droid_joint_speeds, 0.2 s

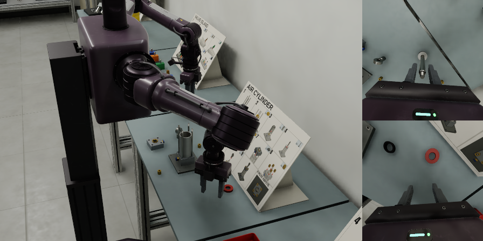R joints 87 62 -123 129 -61 -23 106, 292 -232 40, 0 -1 -100, 71 -70 0, 50. L joints 109 64 -127 114 -68 -1 92, 409 308 116, 0 0 -100, 71 71 0, 30. Torso joints 823. Base. Camera -151 -1211 966, 28 81 -52, 95 -32 0

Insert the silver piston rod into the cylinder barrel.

[0.00, -0.01, 0.00, -0.01, 0.00, 0.00, 0.00, 0.54, -0.01, -0.02, 0.00, 0.03, 0.00, -0.05, 0.04, 1.00, 0.001, 0.000, 0.000, 0.00]
